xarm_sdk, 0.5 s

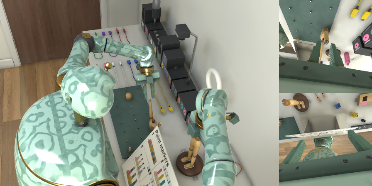R 411 -131 455, 0 0 -100, 0 -100 0, 110. L 449 373 165, -3 -46 -89, 100 -9 2, 24. Base. Camera 1 -618 1322, 26 64 -72, 94 -33 4
right.set_servo_cartesian([411.5, -130.6, 455.4, 179.9, 0.2, 0.1])
right.set_gripper_position(850)
left.set_servo_cartesian([448.6, 373.2, 164.9, 178.9, 27.6, 84.3])
left.set_gripper_position(183)
base.move(0.0, 0.0, 0.0)

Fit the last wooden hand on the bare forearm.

right.set_servo_cartesian([411.4, -130.8, 455.3, 179.9, 0.2, 0.1])
left.set_servo_cartesian([393.6, 314.6, 178.8, 179.3, 17.7, 84.6])
base.move(0.0, -0.1, 0.0)
